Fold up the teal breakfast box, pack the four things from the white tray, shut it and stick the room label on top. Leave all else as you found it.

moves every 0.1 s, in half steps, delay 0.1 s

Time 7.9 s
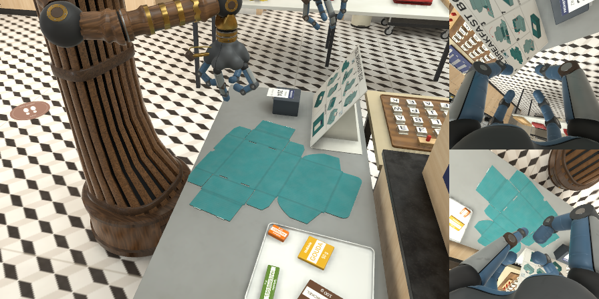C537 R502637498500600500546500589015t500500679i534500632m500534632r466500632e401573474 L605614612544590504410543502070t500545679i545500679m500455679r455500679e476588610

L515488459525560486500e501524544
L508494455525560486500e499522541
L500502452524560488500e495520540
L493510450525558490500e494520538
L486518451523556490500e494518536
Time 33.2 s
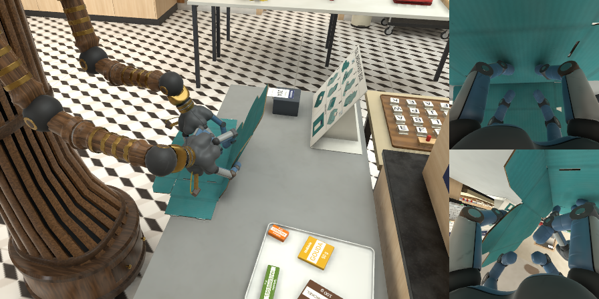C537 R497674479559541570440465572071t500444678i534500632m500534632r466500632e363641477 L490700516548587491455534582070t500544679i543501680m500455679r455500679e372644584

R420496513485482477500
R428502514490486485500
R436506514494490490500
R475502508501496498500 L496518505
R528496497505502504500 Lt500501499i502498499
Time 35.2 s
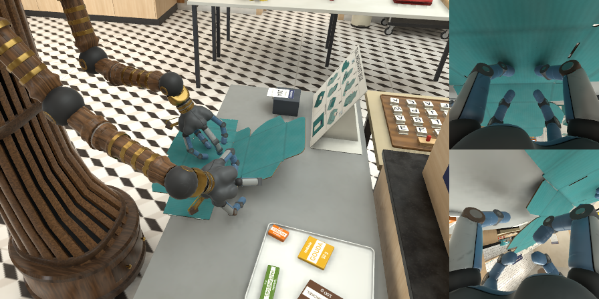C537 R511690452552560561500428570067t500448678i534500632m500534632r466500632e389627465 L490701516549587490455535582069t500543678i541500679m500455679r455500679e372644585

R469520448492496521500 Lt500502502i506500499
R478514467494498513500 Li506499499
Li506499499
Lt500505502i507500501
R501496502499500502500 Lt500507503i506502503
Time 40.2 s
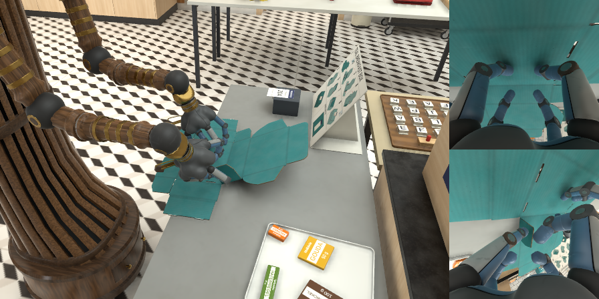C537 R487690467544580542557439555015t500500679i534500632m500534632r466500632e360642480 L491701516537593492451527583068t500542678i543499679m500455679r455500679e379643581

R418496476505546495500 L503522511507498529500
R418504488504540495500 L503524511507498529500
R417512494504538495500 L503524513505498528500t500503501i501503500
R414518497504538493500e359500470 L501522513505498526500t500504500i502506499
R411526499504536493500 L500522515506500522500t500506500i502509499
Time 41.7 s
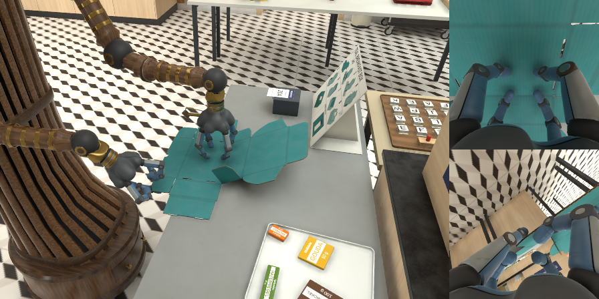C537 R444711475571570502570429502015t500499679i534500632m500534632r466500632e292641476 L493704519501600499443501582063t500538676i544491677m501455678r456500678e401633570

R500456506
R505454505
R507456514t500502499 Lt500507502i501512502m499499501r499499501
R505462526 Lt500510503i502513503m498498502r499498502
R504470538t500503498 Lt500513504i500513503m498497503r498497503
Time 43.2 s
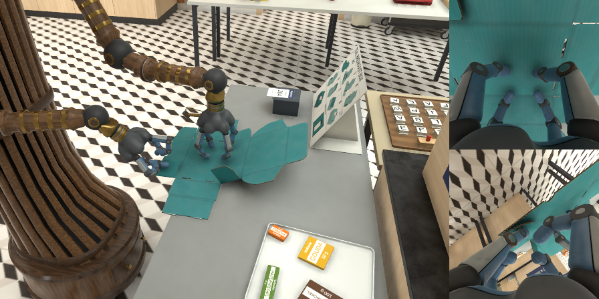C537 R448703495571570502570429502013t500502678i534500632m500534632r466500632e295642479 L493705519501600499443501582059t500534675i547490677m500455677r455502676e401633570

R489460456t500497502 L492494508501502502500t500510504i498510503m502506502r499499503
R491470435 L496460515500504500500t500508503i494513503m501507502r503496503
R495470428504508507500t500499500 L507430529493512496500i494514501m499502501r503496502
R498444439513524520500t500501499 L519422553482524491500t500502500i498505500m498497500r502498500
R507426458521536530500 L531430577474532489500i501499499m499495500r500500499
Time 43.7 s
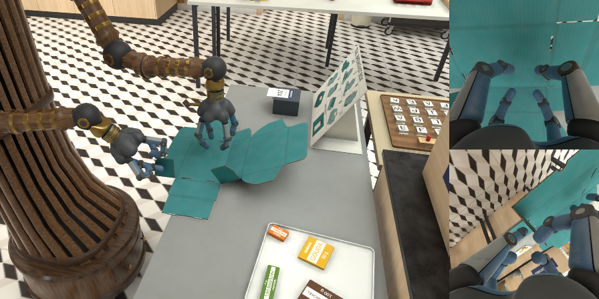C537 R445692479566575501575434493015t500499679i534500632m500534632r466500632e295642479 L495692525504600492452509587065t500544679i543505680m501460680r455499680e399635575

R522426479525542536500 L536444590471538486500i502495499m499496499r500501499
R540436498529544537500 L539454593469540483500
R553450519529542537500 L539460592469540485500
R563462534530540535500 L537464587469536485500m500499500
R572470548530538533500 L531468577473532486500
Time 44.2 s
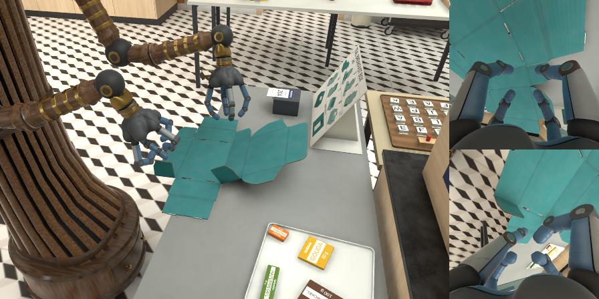C537 R456678480539592503579468448015t500500679i534500632m500534632r466500632e329647480 L506679548509592461489540591069t500545679i544500679m500456679r456500679e399637588

R576476556531538531500 L524472563478526488500
R572480557528534528500 L513482535488514492500
R558484547523526523500 L501494511496504499500
R529490524513514512500
hold
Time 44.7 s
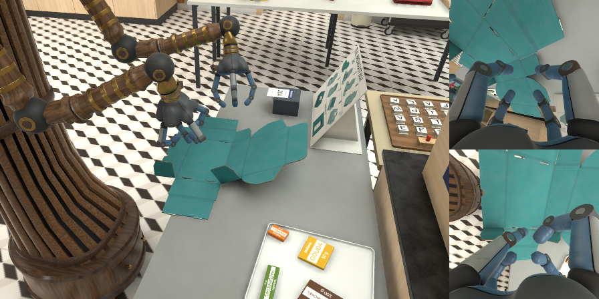C537 R472674493520597516565499424015t500500679i534500632m500534632r466500632e360642479 L510675556508586450503550587070t500545679i544500679m500456679r456500679e402636592

R496498499502500499500
hold
hold
hold
hold
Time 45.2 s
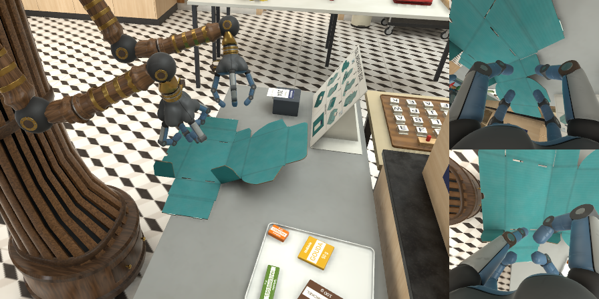C537 R472674493521596517565499424015t500500679i534500632m500534632r466500632e359642479 L510675556508587451502549587070t500545679i544500679m500456679r456500679e402636592

R499500498 L499500498
hold
hold
R498500499
Lt500495501i499499501m500501501r501500501
Lt500478502i493498503m500505503r507499503
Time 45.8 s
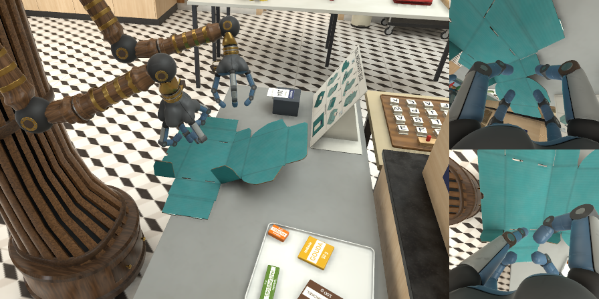C537 R472674493521596517565499424015t500500679i534500632m500534632r466500632e359642479 L510675556508587451502549587069t500544679i544500679m500455679r455500679e402636592

Lt500453496i498496509m500508508r502498509
Lt500436482i489496509m499511510r511497509
Lt500448479i490496506m499510507
Li490498502r510498502
Lt500493495
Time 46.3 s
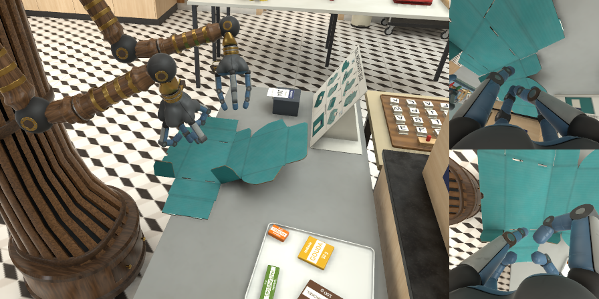C537 R472674493521596517565499424015t500500679i534500632m500534632r466500632e359642479 L510675556508587451502549587000t500475663i535495690m499465690r465497690e402636592

Lt500501501i496500498m500499500r504500498
Lt500505504i493502489m500508489r510501489
Lt500511508i495504469m501507467r505503468
Lt500517511i504505450m501502449r498503451
Lt500523514i507503458m501496454r489502458
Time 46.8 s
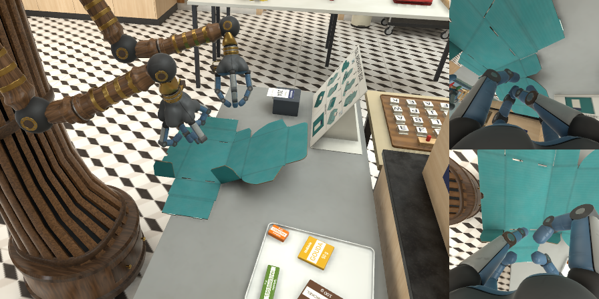C537 R472674493521596517565499424015t500500679i534500632m500534632r466500632e359642479 L510675556508587451502549587000t500475662i522499660m499464670r478499660e402636592

Lt500525516i510501473m501505464
Lt500512506i505500490m500497485
Lt500503502i505500497r496500496
Li503500498r498500496
R513516512507502504500 Lm500498499
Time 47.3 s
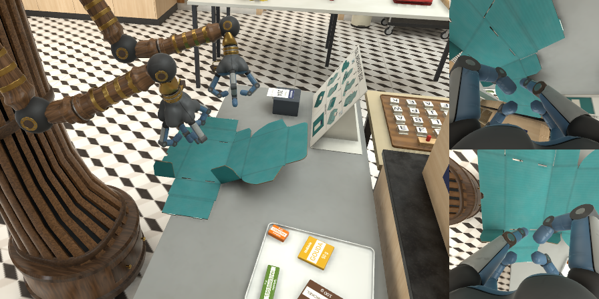C537 R472674493521596517565499424015t500500679i534500632m500534632r466500632e359642479 L510675556508587451502549587014t500500679i533500633m500467633r466500634e402636592

R534538528516506511500
R528530520514506508500
hold
R492494498498498499500
R490492497496498499500
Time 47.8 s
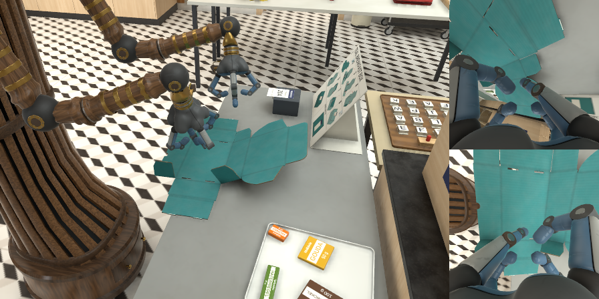C537 R477679497516596524563509423015t500500679i534500632m500534632r466500632e365640479 L510676556508587451502549587015t500500679i534500632m500466632r466500632e402636592

hold
hold
hold
R526546519513506506500 L513514506498500501500
R550590538525512513500 L528530512495500505500
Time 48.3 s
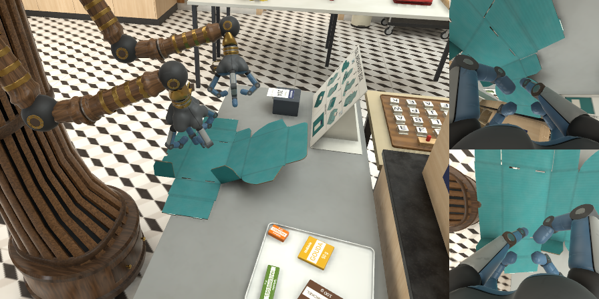C537 R479683499515595526562512422015t500500679i534500632m500534632r466500632e366640479 L511677556508586450502550587015t500500679i534500632m500466632r466500632e403635592

R542600530522510512500 L541544515492500506500
R523590515511506505500 L547550517492500506500
R505574505 L544550520492500508500
R498554501 L543548518492500506500
R496528499501500496500 L534548503495502503500
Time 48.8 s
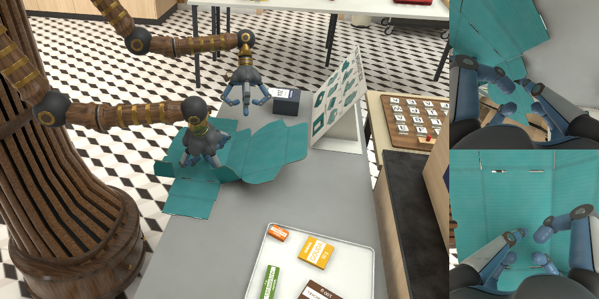C537 R485704504510593536557524421014t500501678i534500632m500534632r466500632e373637479 L524691561501582443499557582015t500500679i534500632m500466632r466500632e419626594

L525550486498502499500
L518552465501502498500
Rt500498501 L512550447501504498500
L502534438
Rt500498501 L491514440
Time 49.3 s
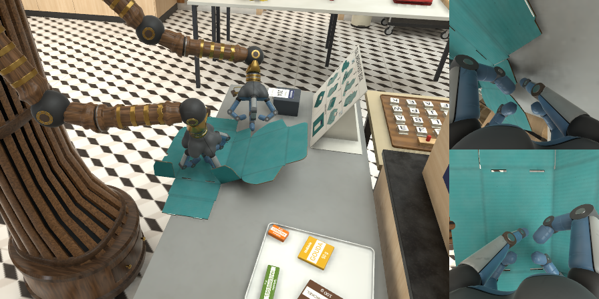C537 R485704504511592536557524421014t500500678i534500632m500534632r466500632e373637479 L528704551498581441501559581015t500500679i534500632m500466632r466500632e429617592

L478490451501496498500
Rt500499501 L468470466501494498500
L463464484501492498500
L462464496500488500500
Rt500498501 L458472493498486501500
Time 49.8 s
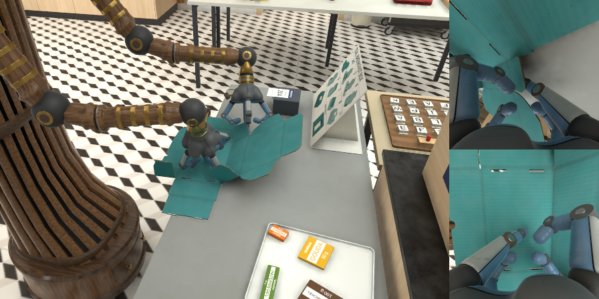C537 R485704504511592537557524421014t500501678i534500632m500534632r466500632e373637479 L520697544503581442496558581015t500500679i534500632m500466632r466500632e414629588

L457480482498486501500
L454486471500486500500
L453488460500486500500t500499499
L455496451498486501500
Rt500498502 L464506443498486501500
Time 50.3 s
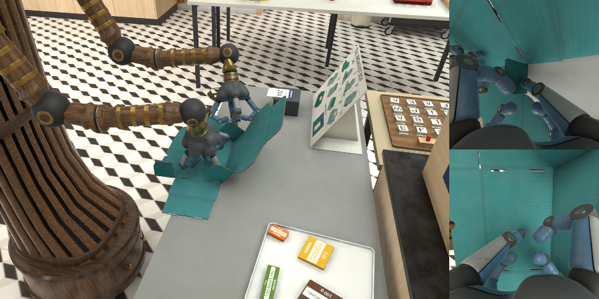C537 R485704504511592537557524421014t500500678i534500632m500534632r466500632e373637479 L509694536512581443484558580016t500501679i534500632m500466632r466500632e397638587

L478514442500488500500t500499499
L495520451500488500500
Rt500496502 L504524464498490499500
Rt500497501 L507522475498494499500t500499500
L506516485
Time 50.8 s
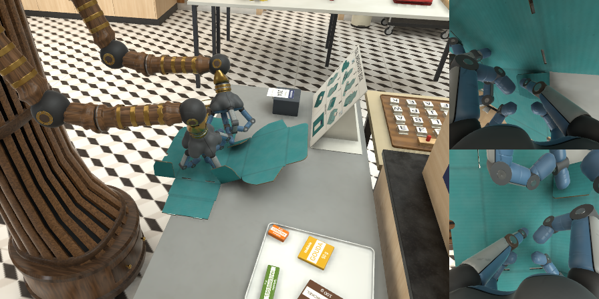C537 R485704504511592537557524421014t500500679i534500632m500534632r466500632e373637479 L507699524517581444476559577014t500499678i534500632m500466632r466500632e393639585

Rt500496501 L501506496
R496520501t500498501 L493484519500504500500t500501500
L490464543500510500500t500502501
L506466562500516500500
L521478566500518500500t500502501
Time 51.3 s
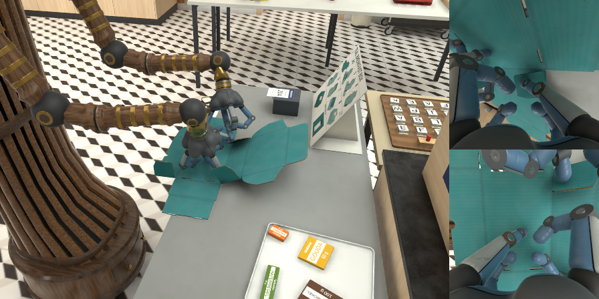C537 R485704504511592537557524421014t500500679i534500632m500534632r466500632e373637479 L507695531514581443482559579015t500500678i534500632m500466632r466500632e395639587

L519488545500512500500
Lt500499500
Lt500499500
hold
hold
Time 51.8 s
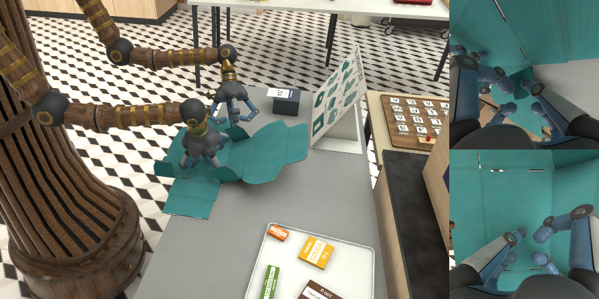C537 R485704504511592537557524421014t500500679i534500632m500534632r466500632e373637479 L509693537510581442486559580015t500500679i534500632m500466632r466500632e398637588

hold
Rt500497501 Le506496487
L500500500
L501500498e503498480
Le504498476
Rt500499501 Le504496478
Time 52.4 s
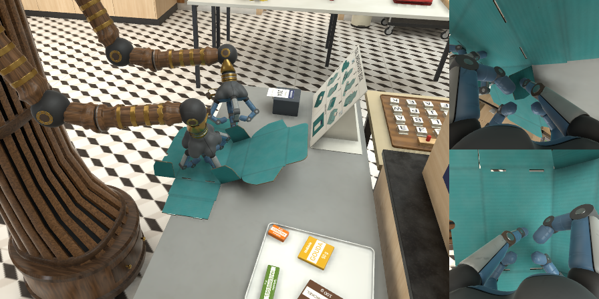C537 R485704504511592537557524421015t500500678i534500632m500534632r466500632e373637479 L510693537511581442486559580015t500500679i534500632m500466632r466500632e398637583

Le503494480
L492496508500494500500
Rt500498501 L473484538498474499500
L454478564496456499500
Rt500498501 L440482569495450496500
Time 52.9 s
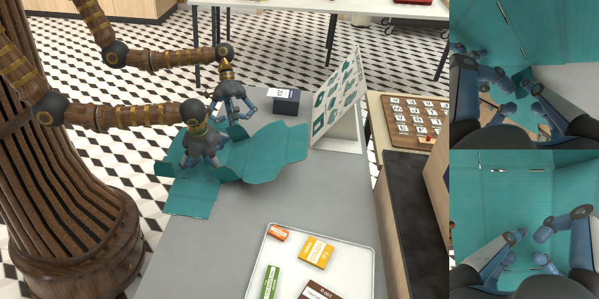C537 R485704504511592537557524422015t500500679i534500632m500534632r466500632e373637479 L506691543518580444476559577015t500500679i534500632m500466632r466500632e386641586

L433490563495452496500
L426500550495454496500
L421508539495458496500
Rt500498502 L418516536493460496500
L414524535493460494500
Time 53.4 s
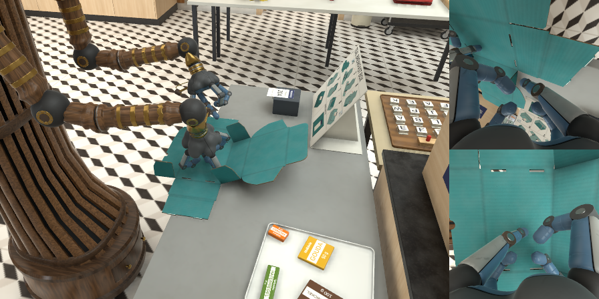C537 R485704504511592537557524421014t500500678i534500632m500534632r466500632e373637479 L488690558544577454447563557015t500500679i534500632m500466632r466500632e351646604

L414534535494464492500
Rt500501500 L418542534494468492500
Rt500501499 L426554530494470492500
Rt500501499 L434564521496474493500
Rt500500499 L449568497497482495500
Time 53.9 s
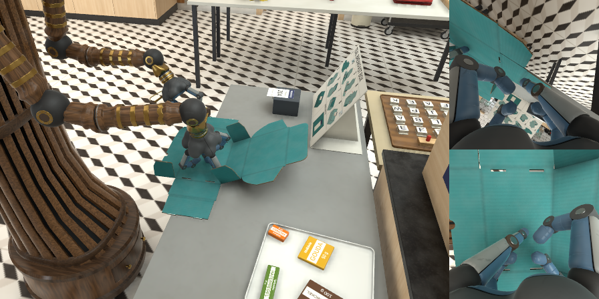C537 R485704504511592537557524421013t500502678i534500632m500534632r466500632e373637479 L467702568561572467437569534015t500500679i534500632m500466632r466500632e321640616

Rt500496502 L467564468499486498500
Rt500495502 L479542447
Rt500495503 L487516434
L489488447
L493468471
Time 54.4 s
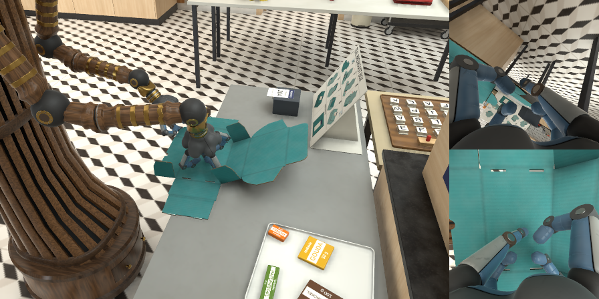C537 R485704504511592537557524421015t500500679i534500632m500534632r466500632e373637479 L460712557565571472435571528015t500500679i534500632m500466632r466500632e318640610

L497458489
Rt500496502 L501456496500500500500
Rt500495502 L501456490
L499458481t500499499
Rt500496501 L494466469
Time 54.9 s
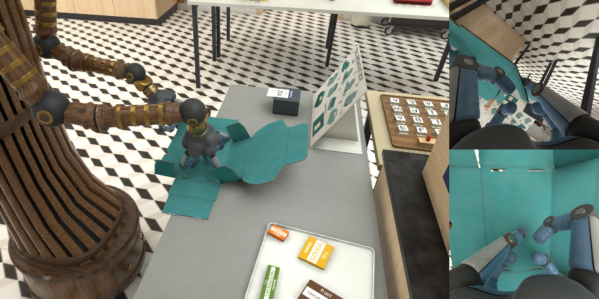C537 R485704504511592536557524421015t500500679i534500632m500534632r466500632e373637479 L459701553565571472435571528016t500501680i534500632m500466632r466500632e317640610

L490474460
L488486453t500497498
Rt500497502 L486500451
Rt500495503 L486512453t500498499
L489522458t500499499
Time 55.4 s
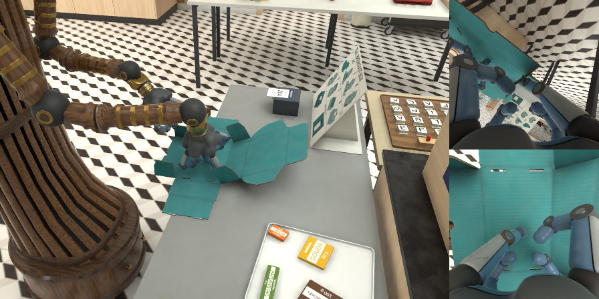C537 R485704504511592536557524421015t500499678i534500632m500534632r466500632e373637479 L456697542565571472435571528014t500499678i534500632m500466632r466500632e318640607

Rt500498502 L492528467t500499500
L492530475
Rt500498502 L479514484500508500500
L461498491499512502500t500502501
Rt500496502 L447500490492490506500t500503502
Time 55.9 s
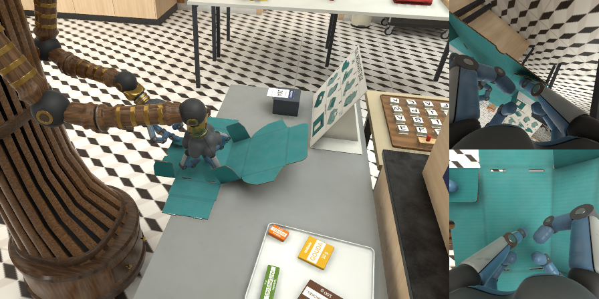C537 R485704504511592537557524421014t500500679i534500632m500534632r466500632e373637479 L452703535564571470436571531012t500497677i534500632m500466632r466500632e317640607

Rt500500499 L440512486487460511500t500503502
L452528477486450513500t500503502e465490447
Rt500497501 L475550470484454514500t500501500e507506465
Rt500496502 L506548469484460512500e544518483
Rt500496502 L536526468485466508500t500499499e564524478
